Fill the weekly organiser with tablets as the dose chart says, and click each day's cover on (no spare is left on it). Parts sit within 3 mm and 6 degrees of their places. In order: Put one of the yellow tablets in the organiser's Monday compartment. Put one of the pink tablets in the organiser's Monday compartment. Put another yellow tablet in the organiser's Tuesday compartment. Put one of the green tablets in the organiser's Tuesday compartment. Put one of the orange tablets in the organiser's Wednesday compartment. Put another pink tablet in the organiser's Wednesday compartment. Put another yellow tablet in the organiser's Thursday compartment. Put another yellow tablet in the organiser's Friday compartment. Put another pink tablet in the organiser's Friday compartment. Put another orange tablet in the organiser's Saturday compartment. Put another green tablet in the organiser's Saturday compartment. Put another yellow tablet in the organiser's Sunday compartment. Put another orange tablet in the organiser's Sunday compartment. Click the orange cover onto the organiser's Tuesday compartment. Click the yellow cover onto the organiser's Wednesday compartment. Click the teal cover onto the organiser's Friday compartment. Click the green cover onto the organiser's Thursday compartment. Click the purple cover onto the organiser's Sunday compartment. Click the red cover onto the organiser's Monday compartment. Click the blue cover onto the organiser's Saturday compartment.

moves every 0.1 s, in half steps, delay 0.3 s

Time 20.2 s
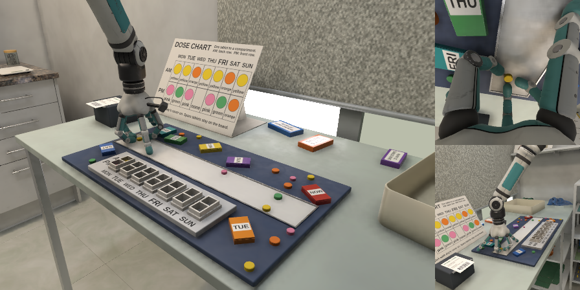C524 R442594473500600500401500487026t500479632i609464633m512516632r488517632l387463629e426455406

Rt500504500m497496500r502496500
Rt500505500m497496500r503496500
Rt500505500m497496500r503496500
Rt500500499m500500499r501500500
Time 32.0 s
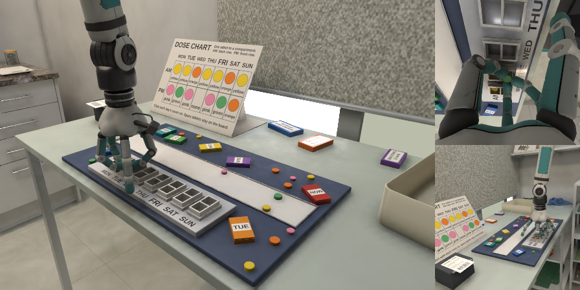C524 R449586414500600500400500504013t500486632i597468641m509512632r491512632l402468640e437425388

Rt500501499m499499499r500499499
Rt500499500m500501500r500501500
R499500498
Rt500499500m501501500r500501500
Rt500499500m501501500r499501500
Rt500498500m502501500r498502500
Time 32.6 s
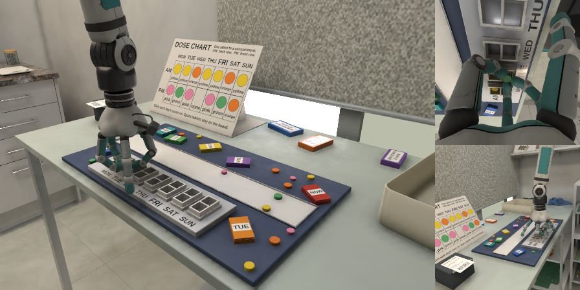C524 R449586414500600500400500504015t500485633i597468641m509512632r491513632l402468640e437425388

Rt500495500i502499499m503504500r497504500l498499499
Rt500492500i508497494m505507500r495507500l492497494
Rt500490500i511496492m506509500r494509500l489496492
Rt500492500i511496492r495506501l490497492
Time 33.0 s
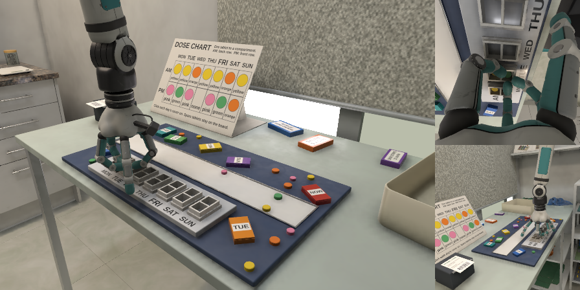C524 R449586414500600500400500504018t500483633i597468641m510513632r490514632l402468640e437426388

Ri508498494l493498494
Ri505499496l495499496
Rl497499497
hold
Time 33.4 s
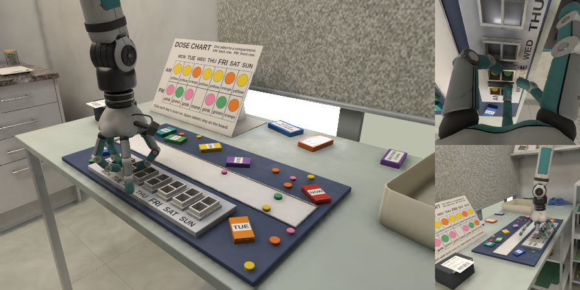C524 R449586414500600500400500504039t500472633i609464632m516522632r484522632l392465633e437426388

Rl499499499
hold
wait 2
R501496497
R501492497
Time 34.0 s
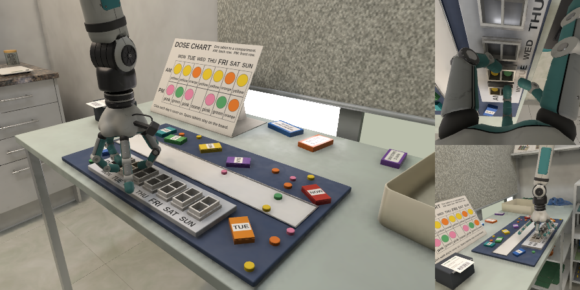C524 R449586414500600500400500504041t500471633i612464630m516523632r483522633l387463629e437426388

R507484497
R519474499
R548474501
R579482506
R599490507
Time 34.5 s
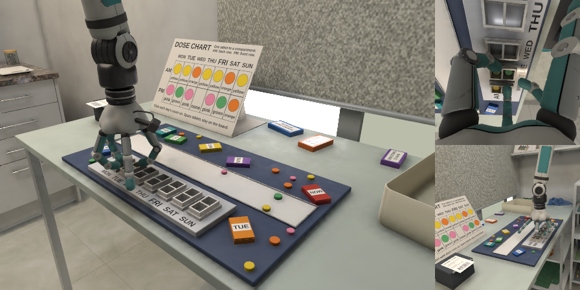C524 R451583414500600500400500504041t500471633i612464630m516523632r483522633l387463629e438423386

R608496508
R608498508
R607498506
R608498508
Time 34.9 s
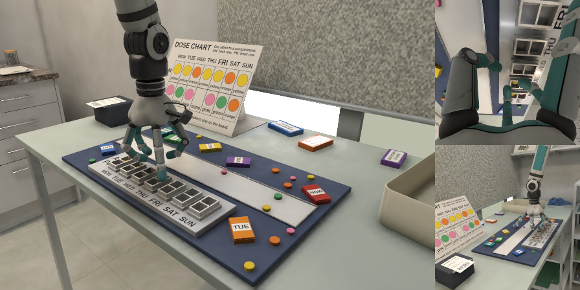C524 R472581416499600500400499504041t500471633i612464630m516523632r483522633l387463629e448425381

R608498508
R608498508
R608498508
R608498508501500497500
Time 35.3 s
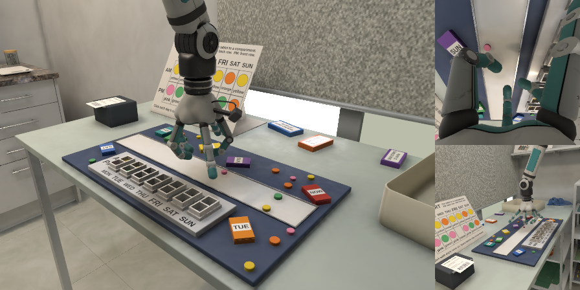C524 R496581418499600500400499503041t500471633i612464630m516523632r483522633l387463629e459432378

R610498508
R603506508
R593518508
R565528503
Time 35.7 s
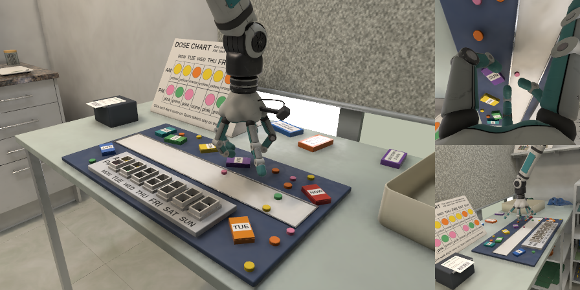C524 R520581421500600500400500503041t500471633i612464630m516523632r483522633l387463629e468442376

R532532499
R506524500
R499510498
hold
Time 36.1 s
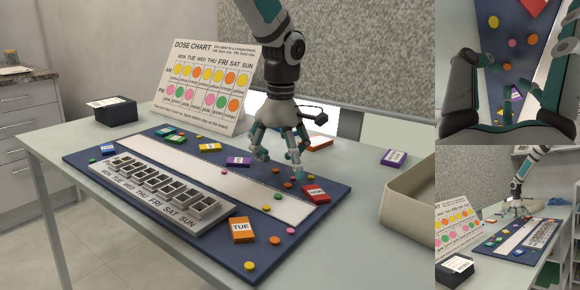C524 R535587422499600500400499503041t500471633i612464630m516523632r483522633l387463629e475456375

hold
hold
R497516499t500503500m499499500r502498500
R497532497t500506500m497496500r503496500
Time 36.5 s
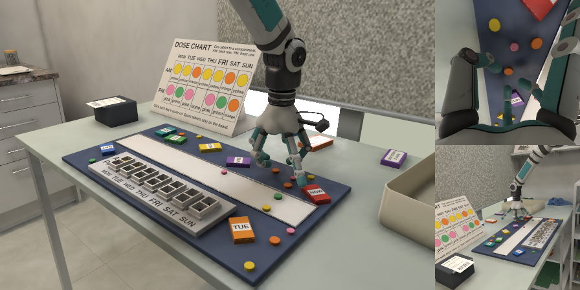C524 R535588422500600500400500504041t500471633i612464630m516523632r483522633l387463629e475457375

R498530494r503496500
R499518496t500505500m497496500r503496500
Rt500504500m497496500r503496500
Rt500504500m498496500r503496500
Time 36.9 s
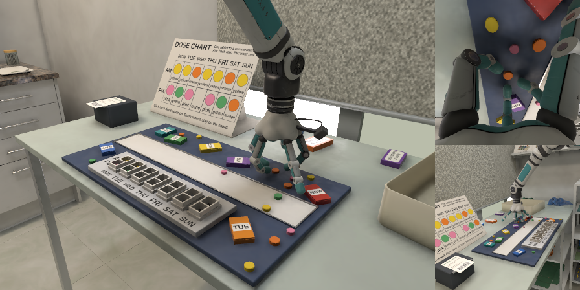C524 R535593422500600500400500503033t500476633i612464630m514520632r486520633l387463629e475461376

Rt500504500m498496500r503496500
Rt500504500m498496500r503496500
R499502496t500504501m497497501
Rt500504501m497497501r503497501
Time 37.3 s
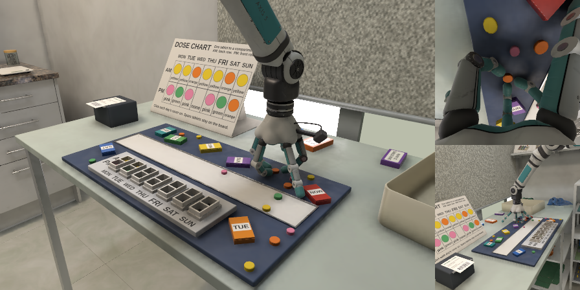C524 R535594422500600500400500504022t500481632i612464630m512516632r489515632l387463629e475461376

R499502496t500502501m499499501r503497501
Rt500500499m500500499r501500499l501501501
Rt500502498i498500502m499498498r501499498l505502504
Ri495501504l506502505
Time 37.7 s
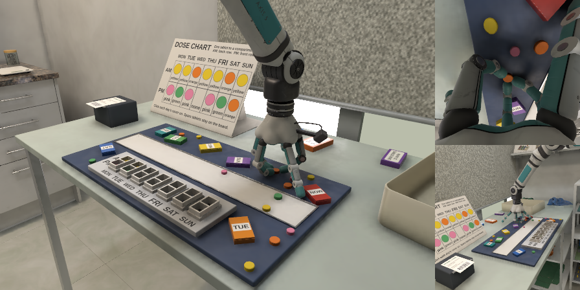C524 R535594422500600500400500503014t500485633i612464630m509513633r491512633l387463629e475461376

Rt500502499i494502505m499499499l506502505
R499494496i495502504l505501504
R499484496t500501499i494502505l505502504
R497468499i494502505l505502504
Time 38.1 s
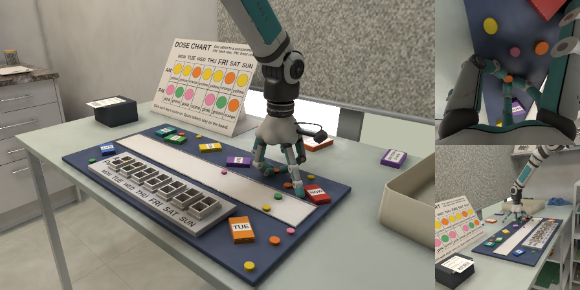C524 R535594422500600500400500504014t500485632i609464633m509513632r491512632l392465633e475462376

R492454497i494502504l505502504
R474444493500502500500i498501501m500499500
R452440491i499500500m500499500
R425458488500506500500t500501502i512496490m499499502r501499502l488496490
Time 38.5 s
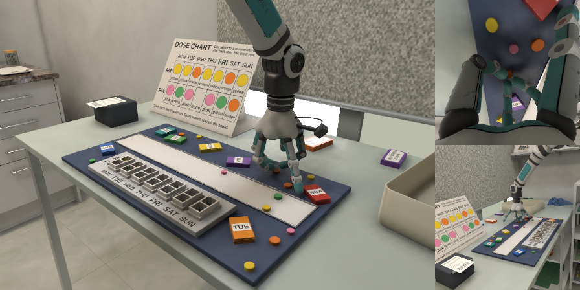C524 R534588422500600500400500504013t500486631i603467638m509512631r492511631l398467638e474456375

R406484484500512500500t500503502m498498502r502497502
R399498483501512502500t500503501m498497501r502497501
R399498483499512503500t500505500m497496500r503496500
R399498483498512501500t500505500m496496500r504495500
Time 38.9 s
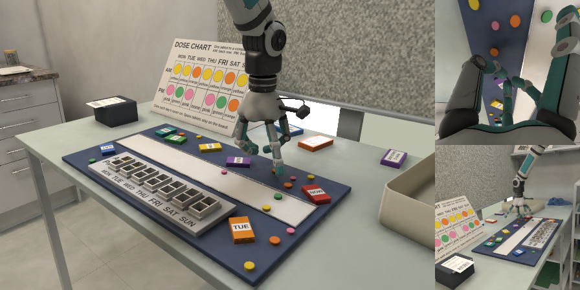C524 R519580419501600500400501509010t500487632i609465632m508511633r493510633l392465633e467440375

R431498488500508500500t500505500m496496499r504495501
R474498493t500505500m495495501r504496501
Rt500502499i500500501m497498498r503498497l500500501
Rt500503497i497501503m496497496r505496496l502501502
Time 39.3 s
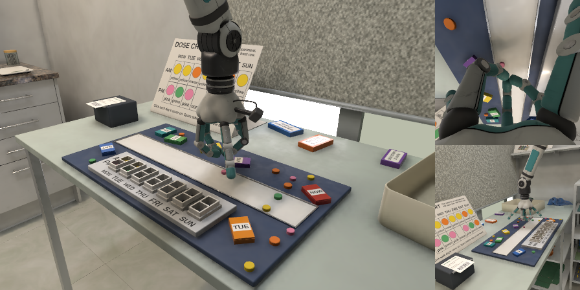C524 R499580416501600500401501517001t500493633i613463629m507507634r494506635l388464629e460431377

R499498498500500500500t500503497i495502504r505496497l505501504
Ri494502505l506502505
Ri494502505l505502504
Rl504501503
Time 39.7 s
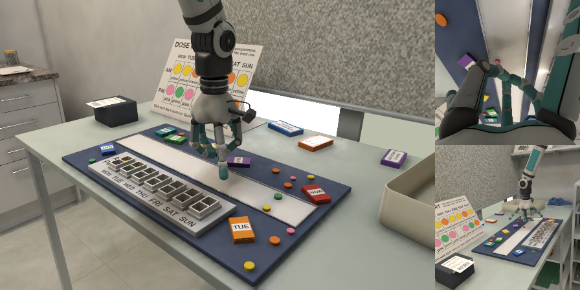C524 R499580416501600500401501517000t500494633i610464631m507506634r494505635l389464631e460431377

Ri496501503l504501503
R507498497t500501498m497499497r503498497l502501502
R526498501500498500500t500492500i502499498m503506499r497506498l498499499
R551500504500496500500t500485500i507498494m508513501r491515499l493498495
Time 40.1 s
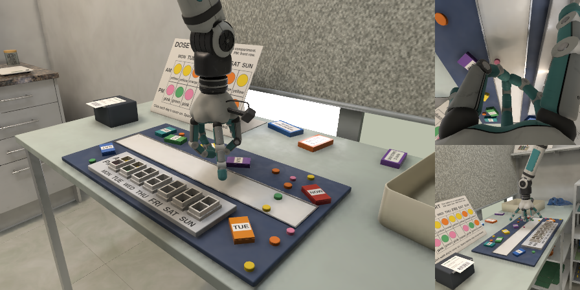C524 R499580416501600500401501517000t500493633i605466636m507506634r495504636l395466635e460431377

R576502508500492500500t500480500i508497493m510516499r488518500l492497493
R593500510500488500500t500485500i506498495r490514498
R600500511500488500500r495508498
R597506513502488499500i502499499l497499497
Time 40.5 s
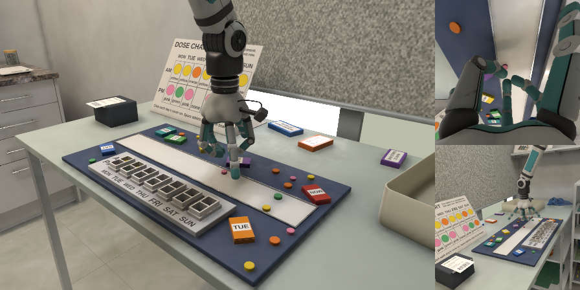C524 R509580418501600500401501514024t500480633i609465632m513516634r488515634l389464631e464436376

R588518512502490499500
R567528507500494500500m500501500
R535534502
R508528499l498500498
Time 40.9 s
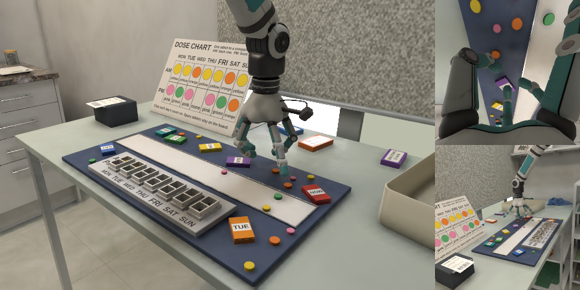C524 R530582421500600500400500504041t500471633i613463629m517522632r483523632l389464630e472449375

R499512498
hold
Rl498499498
hold
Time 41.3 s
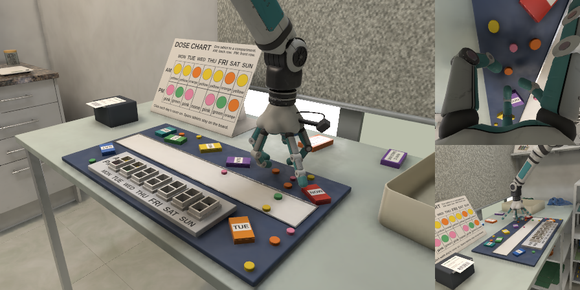C524 R535588421500600500400500504041t500471633i613463629m517523632r483523632l388464630e475457375

hold
R497516497t500504499m498498500r502498500l499500499
R497532497t500506499m497496500r503496500
R499530496t500505500
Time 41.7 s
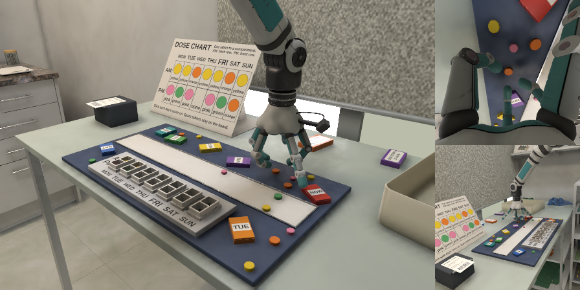C524 R535588421500600500400500504041t500471633i613463629m517523632r483523632l387463629e475457375

R499518498t500504500m497496500r503496500
Rt500504500m497496500r503496500
hold
R499504496t500503501m497497501r503497501
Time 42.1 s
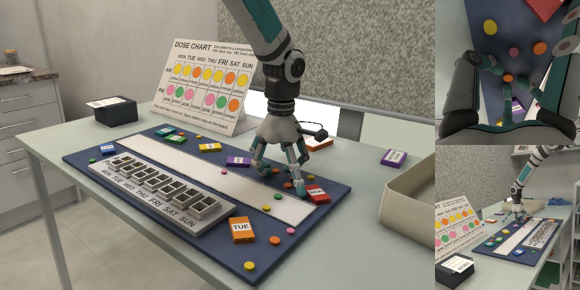C524 R535594421500600500400500504031t500477632i613463629m514519632r486519632l388464630e476461376

Rt500504501m497497501r502497501
Rm498497501r502497501
Rt500504500m498496500r502496500
Rt500504500m498496500r503496500
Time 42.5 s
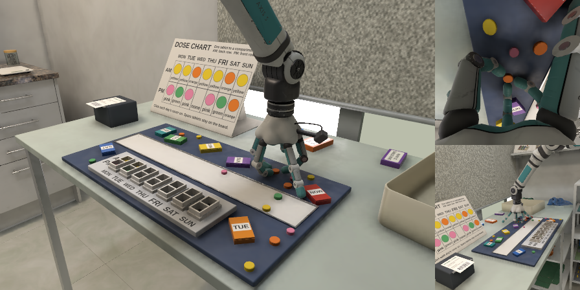C524 R535594421500600500400500504021t500482632i613463629m511515632r489515632l388464630e476462376

Rt500500501m497496501
Rt500500499m500500499r500500499l499499499
Rt500502498i497501503m499499498r501499498l502500502
R499502496i495502505r501500499l504501504
R499494496i494502505l505502505
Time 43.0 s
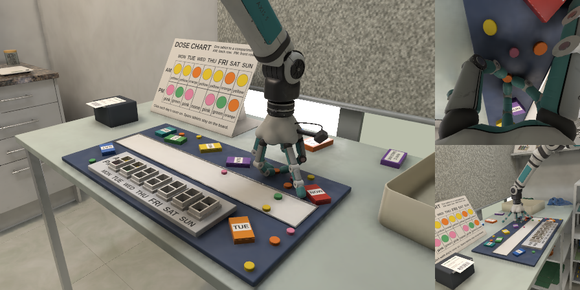C524 R535594421500600500400500504014t500485633i613463629m509512633r491512633l388464630e476462376

R499484496i495502504m500499500l505502504
R497468497
R492454497t500501499i495502504l502501502
R474444495t500502499i494502504m499498499r501498499l504501503
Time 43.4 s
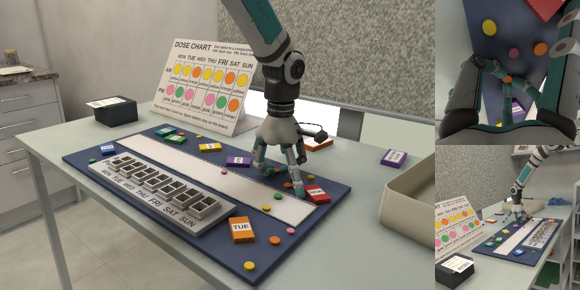C524 R535594421500600500400500504014t500485632i608465634m509512632r491513632l393465634e475460376

R452440491500502500500
R425458488500508500500l502500501
R406484484500512500500i497501502l501500500
R399498483501512502500l501500501
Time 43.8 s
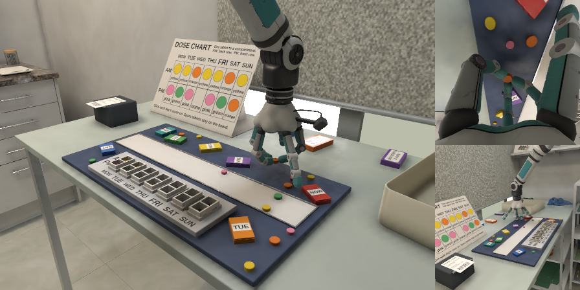C524 R531584421500600500400500504014t500485632i601467638m509512632r491513632l397467637e472447375

R398498485501512502500m498499499l503501502
R398498485500512500500
R399498483498512501500l499500499
R399498483499512503500m499498499l500500499
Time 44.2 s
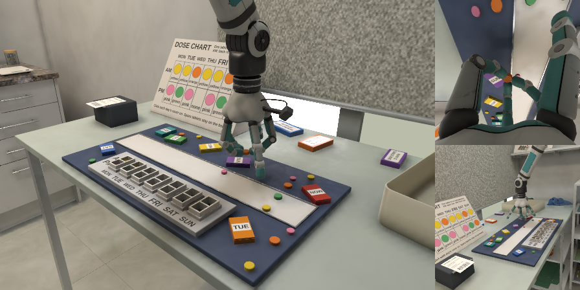C524 R510580418500600501401500512014t500485632i598468640m509512632r491512632l398467638e463435376

R399500483501512502500l501501500
R399500483501512502500
R401500482500510500500
R408506483500508500500
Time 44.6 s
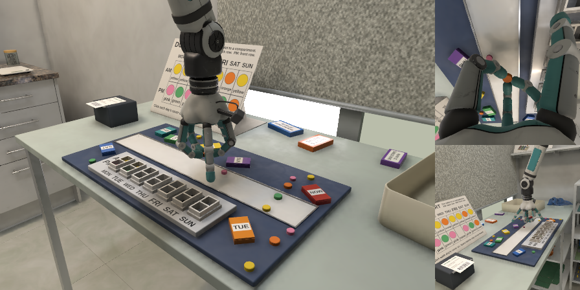C524 R488580415500600500402500522014t500485632i598468641m509512632r491512632l400467639e454427378

R420516486501506502500
R450524491
R479526495
R494518496
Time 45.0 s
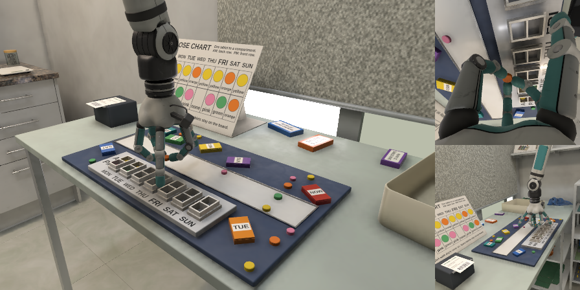C524 R467581411501600500404501529014t500485632i598468641m509512632r491512632l402468640e445423382

hold
hold
hold
hold
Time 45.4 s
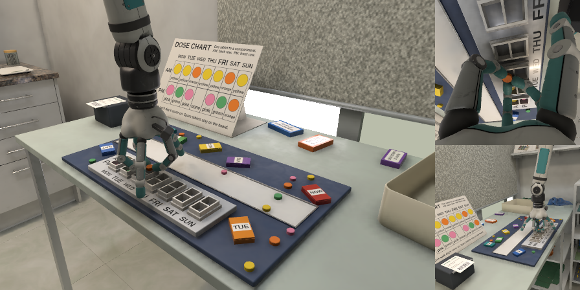C524 R462586411500600500404500530014t500485632i598468641m509512632r491512632l402468640e445426384

Rt500501500
R500500496m500499500r500499500
Rt500500499m500501500r500501500
Rt500499499
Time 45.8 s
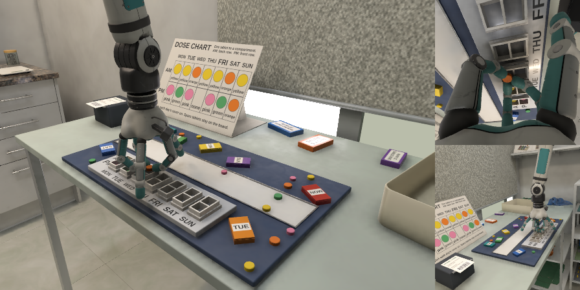C524 R462586411500600500404500529014t500485632i598468641m509512632r491512632l402468640e445426384

Rm501501500r499501500
Rt500498500m501501500r499501500
R499494498t500497500m502503500r498503500
R501490497t500493501i505498497m504506500r496505500l495498497
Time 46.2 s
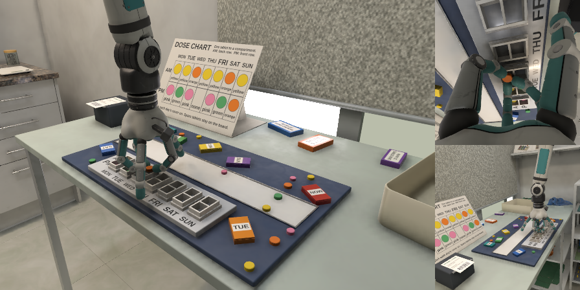C524 R462586411500600500404500529016t500484632i598468641m509513633r491513632l402468640e446426384

R508480499t500491501i510497493m506508500r494508500l491497494
R522472502t500491500i511496491m506507500r495507500l489496492
R550476509t500494500i509497492r496505500l491497493
R576486514i507498494l494498495
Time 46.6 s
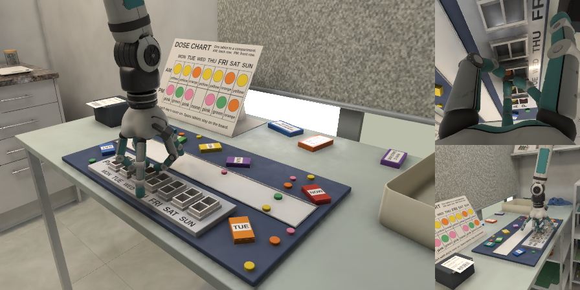C524 R462585411500600500404500529026t500479632i600467639m512517632r488517632l399468639e445425383

R591492519l496499497
R595496520l498499498
R597498519
R595502520
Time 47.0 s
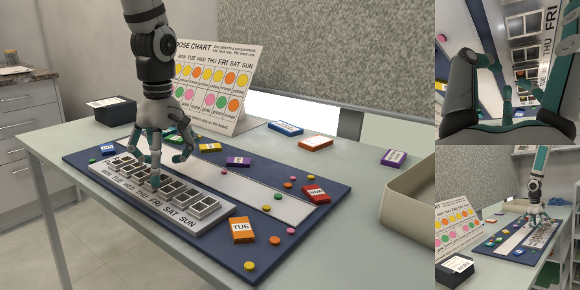C524 R475581414500600500404500529040t500471632i611464630m517523632r483523632l389464631e451426380

R585512517l498499498
R571524514
R541530508
R515528501
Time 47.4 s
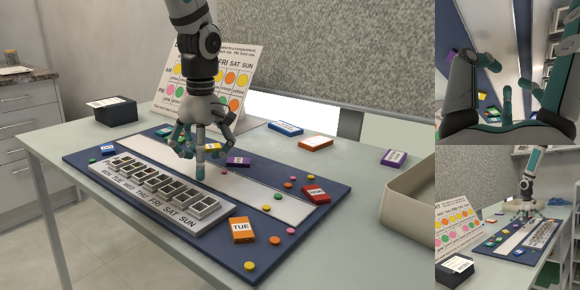C524 R496581419500600500404499529041t500471633i613463629m517523632r483523632l390464632e460434379

R501516497
hold
hold
hold
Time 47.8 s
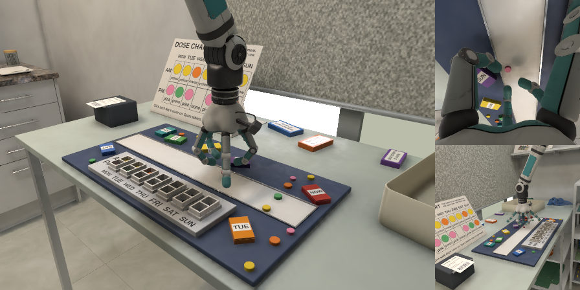C524 R504588420500600500404500529041t500471633i613463629m517523632r483523632l387463629e464440380

hold
R499516498t500504500m498498500r502498500
R499532498t500505500m497496500r503496500
R499530496t500505500
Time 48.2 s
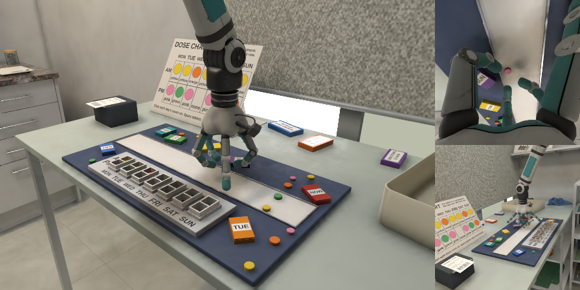C524 R504588420500600500404500529041t500471633i613463629m517523632r483523632l387463629e464440380

R499518496t500504500m497496500r503496500
R498508494t500504500m497496500r503496500
Rm497496500r503496500
Rt500503501m497496501r503496501
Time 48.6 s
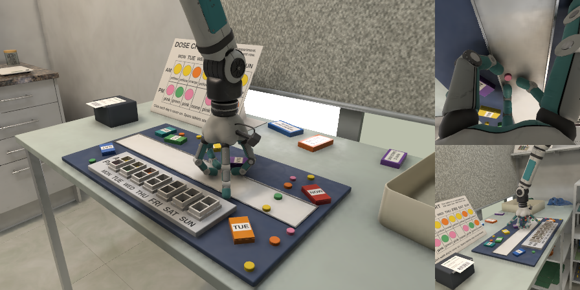C524 R504593420500600501404500529031t500477631i613463629m514519633r486519632l387463629e465445381

Rt500503501r503497501
Rt500504501m497497501r503497501
Rt500504500m497497500r503496500
Rt500504500m497496500r503496500
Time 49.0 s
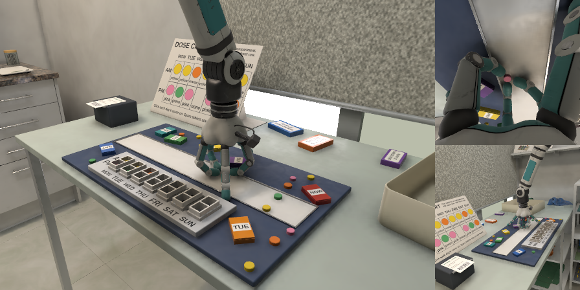C524 R504594420500600500404500529020t500481632i613463629m510514632r490514632l387463629e465445381

Rt500504500r502496500
Rt500499501m501501501r499500501
Rt500501499i498501502m500499499r500499499l501501501
Ri494502505l504501503
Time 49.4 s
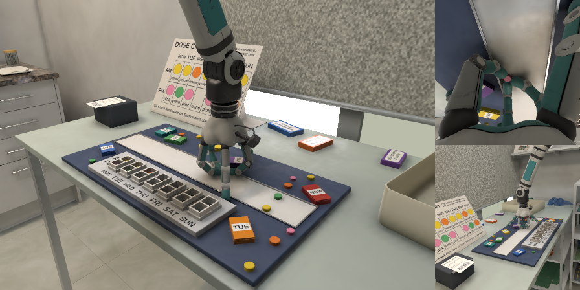C524 R504594420500600500404500529011t500486632i613463629m508511632r493510632l387463629e465445381

R499494496t500502499m499498499r501499499l505502505
R499484496i494502505l504501504
R499470498i494502505l502501502
R496458495i494502505m499499499
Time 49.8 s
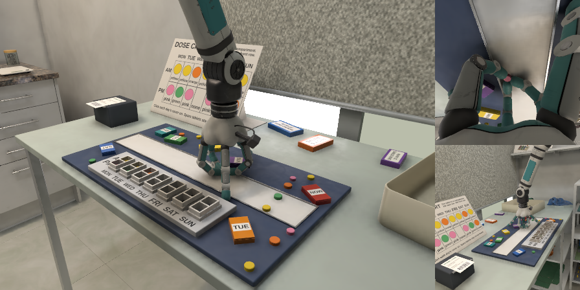C524 R504594420500600500404500529011t500486632i608465633m508511632r492510632l393465634e465445381

R479446491500498500500i494502504l501500501
R456442485500496500500
R431458477500494500500
R414482471498490501500i498501501
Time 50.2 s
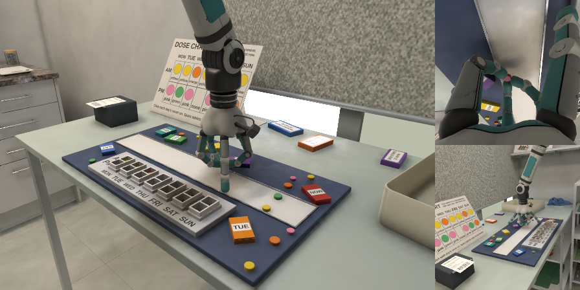C524 R502585419500600500404500529011t500486632i602467638m508511632r493510632l395466636e462437379

R407496469498488501500
R405500470500488500500
R405500470501488502500
R408500471501488502500
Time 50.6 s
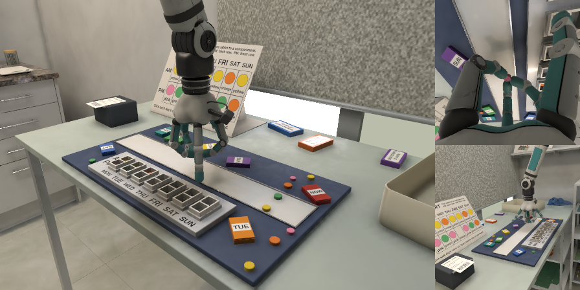C524 R484580414501600500403501522011t500486632i598468640m508511632r493510632l396466637e454426378

R417508472500490500500
R428516474500494500500
R455524483
R482526492
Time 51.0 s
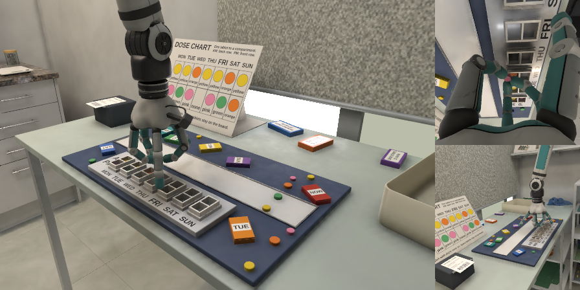C524 R464581408501600500401501514011t500486632i598469640m508511632r493510632l396466637e445422380

R497516497
R499504498
hold
hold
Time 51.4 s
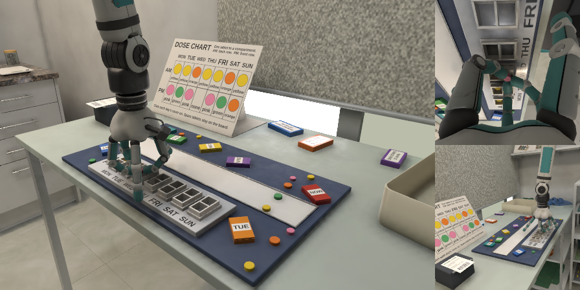C524 R458586406501600500401501513011t500486632i598469640m508511632r493510632l396466637e444425384

hold
hold
Rm499499500
R499500496t500501500m500499500r500499500
Rt500499500m500501500r500501500
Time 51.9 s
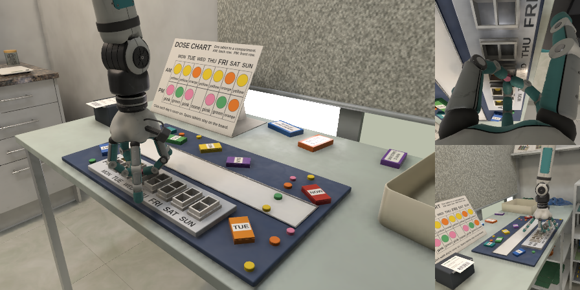C524 R458586406500600500401500513011t500486632i598469640m508511632r493510632l396466637e444425384

Rm501501500r499501500
Rt500498500
Rm501501500r499502500
R501496497t500495500i503499498m503504500r497505500l499500499
